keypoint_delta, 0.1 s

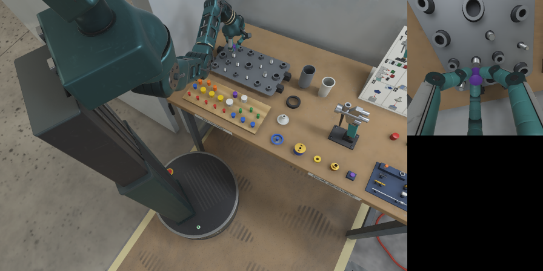R 27 902 878, 0 100 0, -98 0 -18, 15, tips 0 -14 152, 14 8 152, -15 8 152. Base. Camera 981, -11 90 42, 99 13 0

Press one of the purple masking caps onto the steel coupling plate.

R501506497486501497515501502t500515492i482490489m518490489 B500500500
